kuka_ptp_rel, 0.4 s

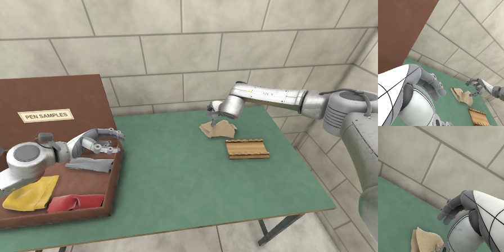R joints 68 51 -77 77 -136 39 -112, 775 -201 939, 19 12 -97, 98 -3 19, 59, tips 12 13 134, 25 88 135, 7 88 135, -11 44 71. L joints 20 71 -42 108 -50 18 -163, 548 193 1061, -6 -94 -34, -99 0 17, 49, tips 13 -18 134, 26 -83 135, 7 -84 135, -11 -43 71. Torso joints 806. Base. Camera 135 -9 1511, 72 -9 -69, -12 -99 0

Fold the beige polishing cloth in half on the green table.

R: PTP_REL {A1 0.92, A2 -5.39, A3 -2.44, A4 -12.86, A5 8.60, A6 -8.30, A7 -10.18}
R: GRIP(59.1)
L: GRIP(49.2)
